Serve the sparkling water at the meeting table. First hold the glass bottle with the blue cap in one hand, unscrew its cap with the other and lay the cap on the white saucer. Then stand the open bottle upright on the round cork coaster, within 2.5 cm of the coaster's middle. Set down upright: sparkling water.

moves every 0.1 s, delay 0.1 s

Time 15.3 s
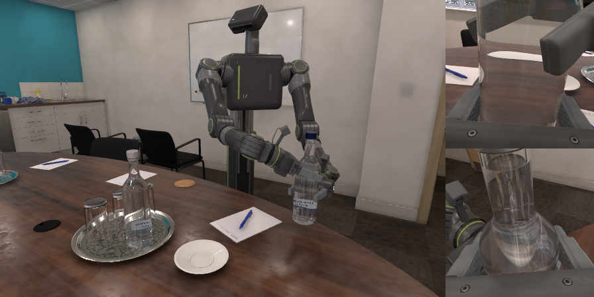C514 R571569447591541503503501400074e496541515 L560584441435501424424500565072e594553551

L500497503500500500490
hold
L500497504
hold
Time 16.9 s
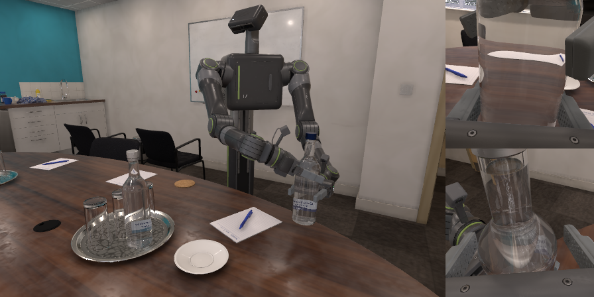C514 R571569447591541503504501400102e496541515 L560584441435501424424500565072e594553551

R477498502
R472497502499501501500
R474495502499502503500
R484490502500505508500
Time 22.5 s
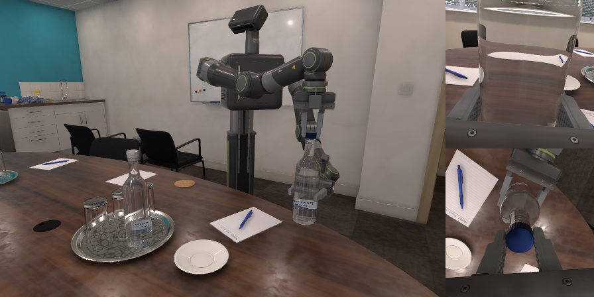C514 R565539447499600501599501490031e524501506 L560584441435501424424500565072e594553551

R499497503499443499500
R499497503500443500500
R499496503500443499500
R499496503500443499500
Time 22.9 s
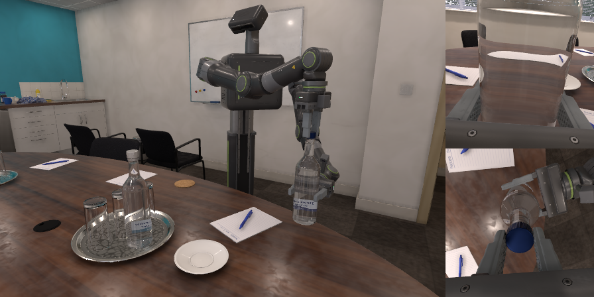C514 R565538447499600500573500568031e524500506 L560584441435501424424500565072e594553551

R499496504500443499500
R499496504500443499500
R499496504500443499500
R499496504500443499500
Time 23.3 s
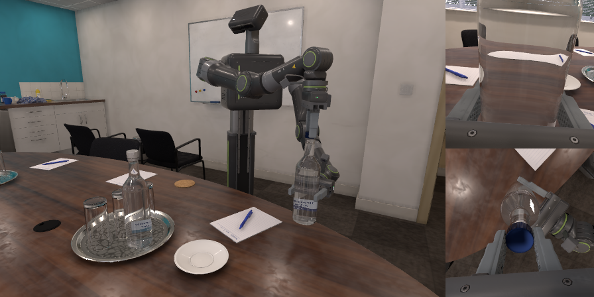C514 R565538447499600500496500600031e524501506 L560584441435501424424500565072e594553551

R498496504501443499500
R498496504501443499500
R498495504500443499500
R498495504500443500500
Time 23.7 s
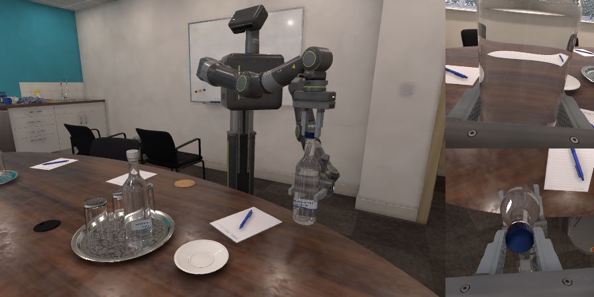C514 R565538447500600500422500562031e524501506 L560584441435501424424500565072e594553551

R498495504500444500500
R498495504500449500500
R498496504500458500500
R498496503500475500500
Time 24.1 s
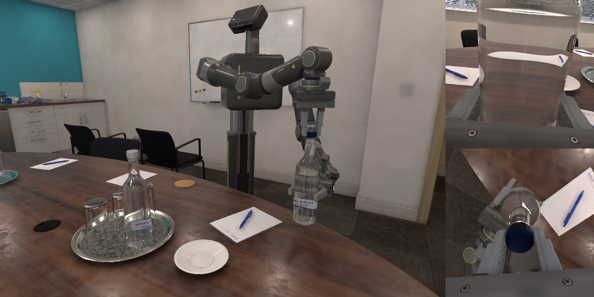C514 R565538447500600500401500485031e524501506 L560584441435501424424500565072e594553551

hold
hold
hold
R498495504500500500515
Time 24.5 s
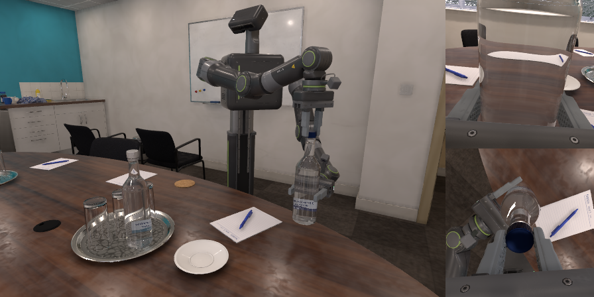C514 R565538447500600500407500464031e524501506 L560584441435501424424500565072e594553551

hold
hold
hold
L498492502499501500500
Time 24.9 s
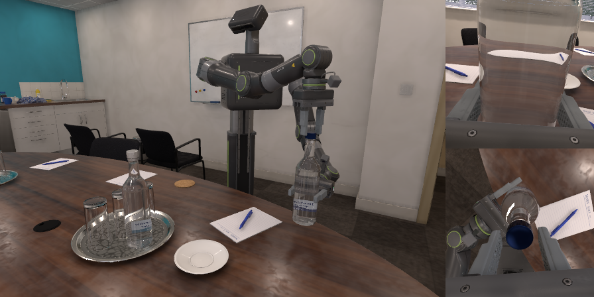C514 R565537447500600500407500464046e524500506 L560585441436502424424499564072e594553551

hold
hold
hold
hold
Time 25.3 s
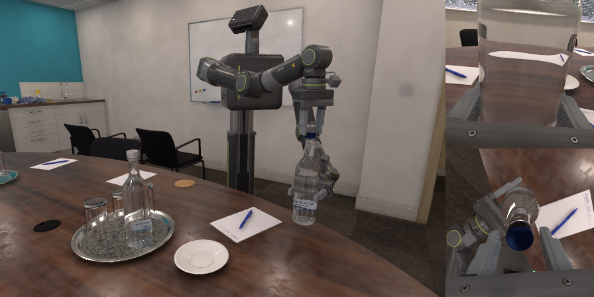C514 R565537447500600500407500464046e524500506 L560584441435501424424500565072e594553550

hold
R499499504500509500500
R499499504500524500500
R499499503500538500500
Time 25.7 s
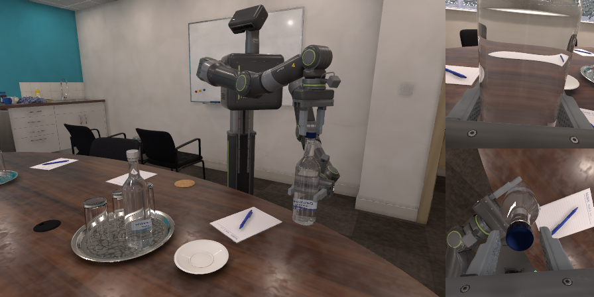C514 R565537447500600500405500469046e524500506 L560584441435501424424500565072e594553550

R498499503500546500500
R498499504500550500500
R498500504500552500500
R498500504500552500500
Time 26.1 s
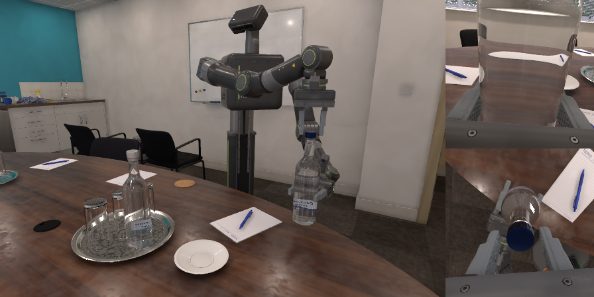C514 R565537447500600501406500534046e524500506 L560584441435501424424500565072e594553550

R498499504500552501500
R498499504500552501500
R499499503499551500500
R498500503499551500500
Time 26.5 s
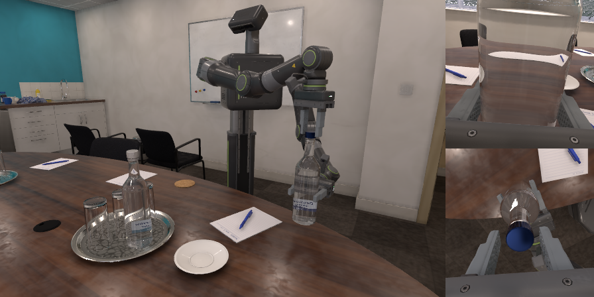C514 R565538447500600501457499590046e524500506 L560584441435501424424500565072e594553550

R498500504500552500500
R498499504500549500500
R498499504500543500500
R498499504500531500500
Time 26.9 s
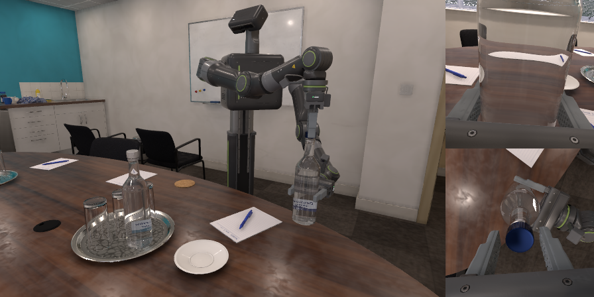C514 R565538447500600500532500595046e524501506 L560584441435501424424500565072e594553550

R498499504500515500500
hold
hold
R499498503500499499460
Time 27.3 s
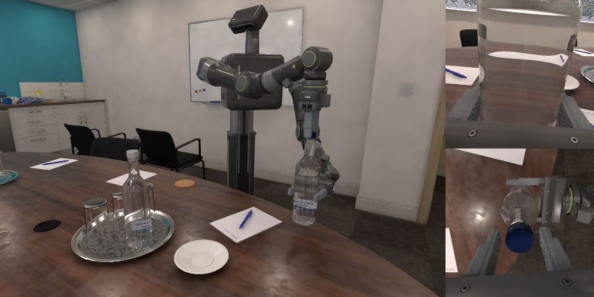C514 R565538447500600500558500582046e524501506 L560584441435501424424500565072e594553550

R499498503500500499460
R498499504499500500460
R498499504499500500461
hold
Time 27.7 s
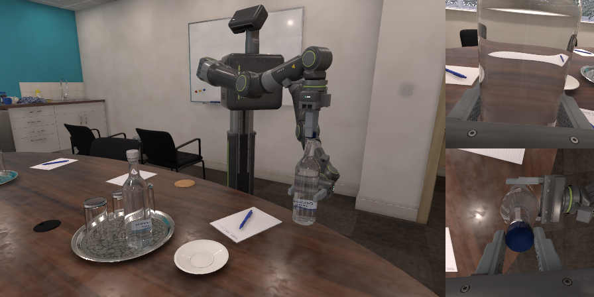C514 R565538447500600500557500582031e524501506 L560584441435501424424500565072e594553550

L500495502
R498499503500497500500
R498499503500483500500
R498498504500468500500
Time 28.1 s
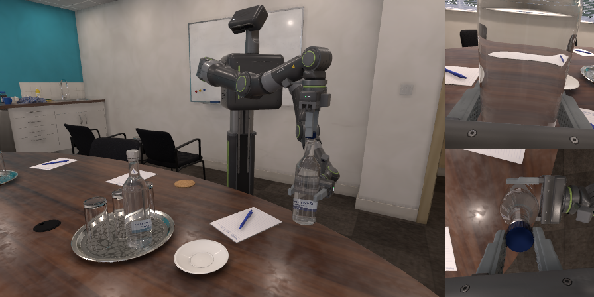C514 R565538447500600500556500583031e524501506 L560584441435501424424500565072e594552550

R498498504499457501500
R498498504499451500500
R498498503500449500500
R498498503499448500500
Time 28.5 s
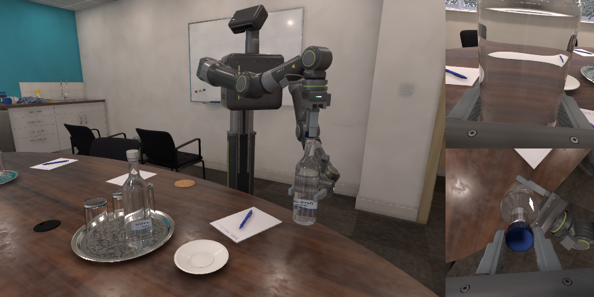C514 R565538447501600500500500600031e524501506 L560584441435501424424500565072e594552550

R498497503499448500500
R498497503499448500500
R498497503499448500500
R499497503499448500500
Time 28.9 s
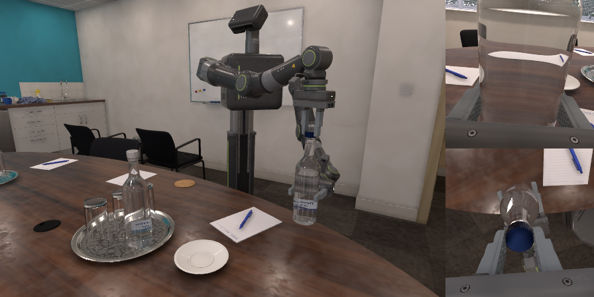C514 R565537447500600501429499570031e524500506 L560584441435501424424500565072e594552550

R499497503499448500500
R499497503499449499500
R499496503499453499500
R498497504500461499500
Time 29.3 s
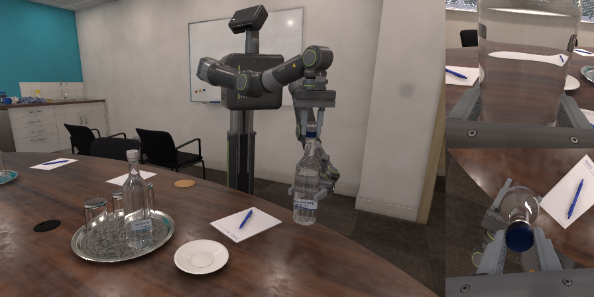C514 R565537447500600500400500500031e524500506 L560584441435501424424500565072e594552550

R498499504500477500500
R498499504500492500500
hold
L499495503
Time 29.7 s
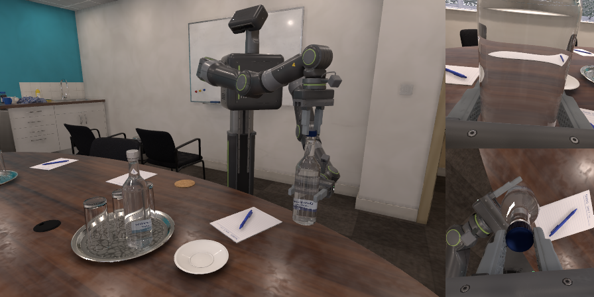C514 R565537447500600500407500463031e524500506 L560584441435501424424500565072e594552550

R498497503
R498489503
R497482503
R490487498498503500500
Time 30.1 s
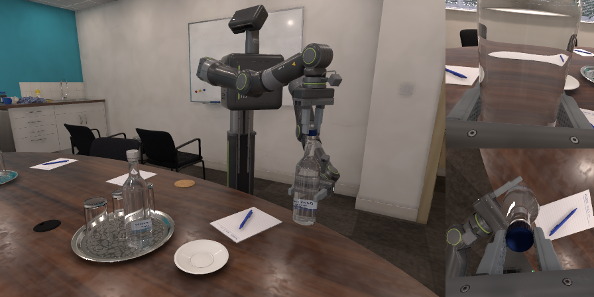C514 R565535447500600501407500463031e524499506 L560584441435501424424500565072e594553550

R481498491497506499500
R471508483495509499500
R464514478494511499500
R460517475493512499500
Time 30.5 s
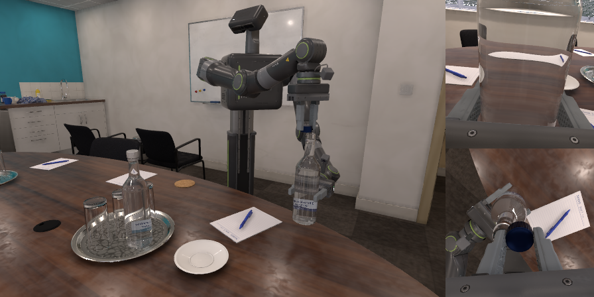C514 R558534442501600496404500471031e520501504 L560584441435501424424500565072e594553550

R458519474493512499500
R458521475493512500500
R458522476492512500500
R458524477492511500500
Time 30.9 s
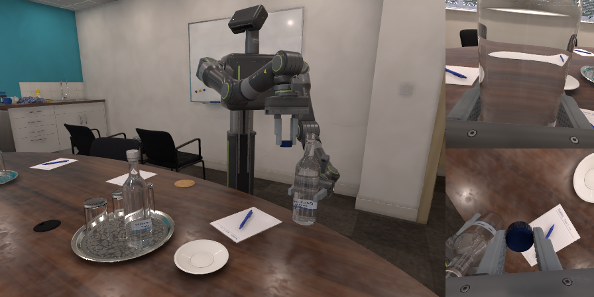C514 R540543429500599486401499489031e509508501 L560584441435501424424500565072e594553550

R458525478493509500500
R458526480493508501500
R458527482493507501500
R459530485493506501500
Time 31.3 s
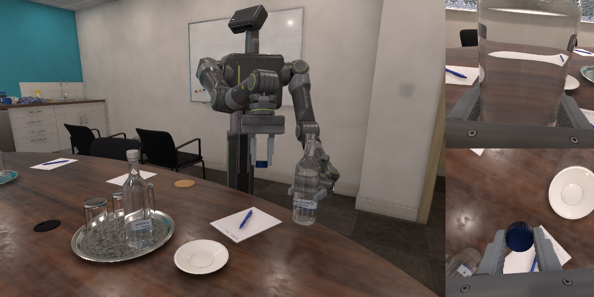C514 R522554418497597476400498504031e499514500 L560584441435501424424500565072e594553550

R460531488494504502500
R462534493494501503500
R465537498494498502500 L500494503
R467540503495497502500 L500488503
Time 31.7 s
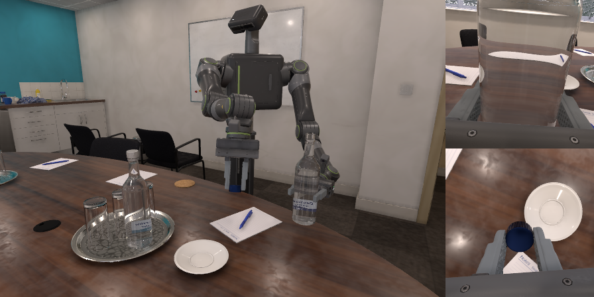C514 R504569411493594468401496510031e490520501 L559584441435501424424500565072e594553550

R469540505495496501500 L500480503
R470539504494498499500 L500470503
R472535501493501498500 L500462503
R477527500494503497500 L500463503
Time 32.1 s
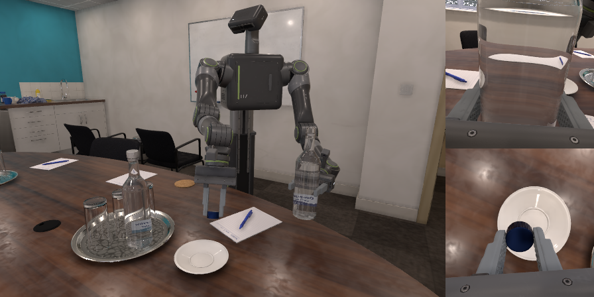C514 R490588411494592460400496506031e481531506 L559578441435502424424500565072e594556554

R483517500495503497500 L501471502
R492508502 L501483502
hold
hold
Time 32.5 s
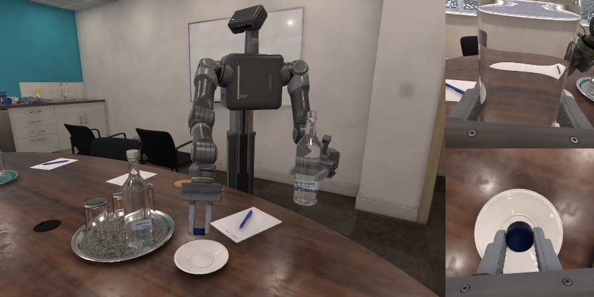C514 R482598410496589454401500510031e478532507 L559567441435502424424500565072e593557556

R501496504
R500497504
R500502504e503498496 L500501503e501501496
R500509504e503507496 L500509502e501510496
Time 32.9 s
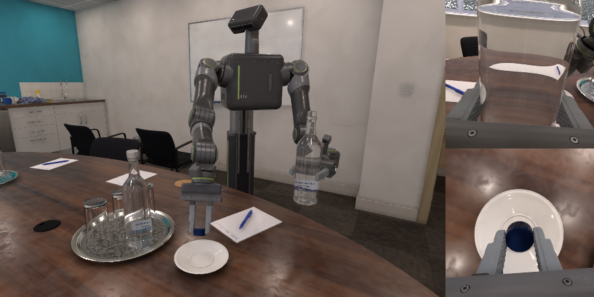C514 R483598409495589454401500510031e478532507 L559567441435501424424500565072e593557557

R501517504e503514496 L501517502e501517496
R501522503e505514495 L501521501e501519496
R501524503e505513494 L501523502e501519495
R500522504e504514495 L501521502e501519496
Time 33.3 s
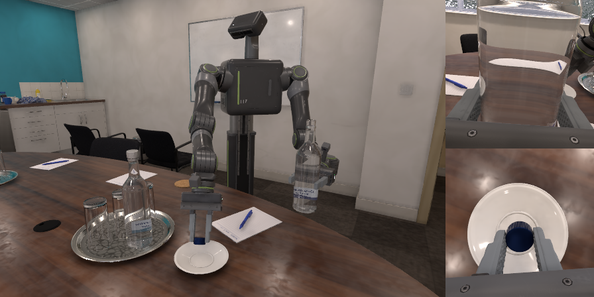C514 R482606409495589455401500510031e478539507 L559576441435501424424500565072e593565556

R500517504e502518498 L500516503e501519497
R500509504e500517499 L500508503e500516497
L500501502
hold
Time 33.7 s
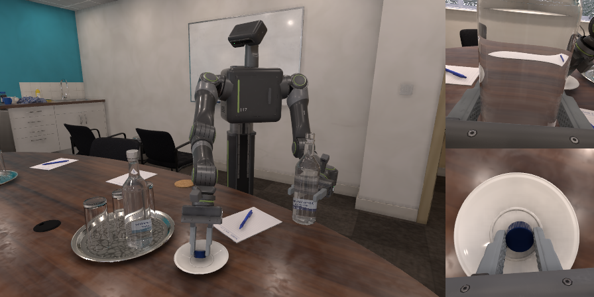C514 R482614409495589454400500510031e478549507 L559584441435501424424500565072e593574557

hold
hold
hold
R500500505500500500519
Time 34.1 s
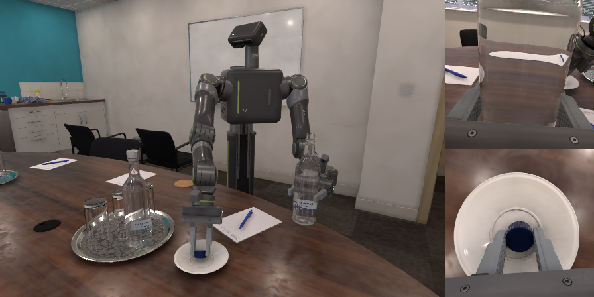C514 R482614409495589454400500510031e478549507 L560584441435501424424500565072e593574556

hold
hold
hold
hold
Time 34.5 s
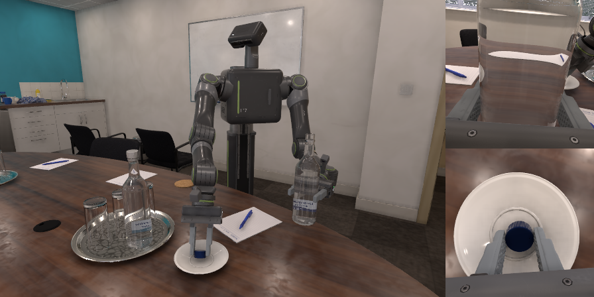C514 R482615409496589454400500510039e478549507 L560585441435501424424500565072e593574556

hold
R501496504
hold
hold
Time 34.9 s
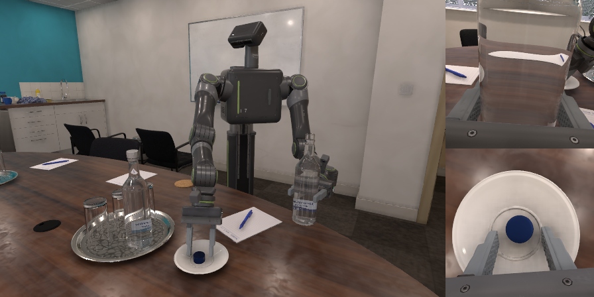C514 R482615409496589454400500510050e478549507 L559585441435501424424500565072e593575556

hold
R500494503
R500485504
R500477504
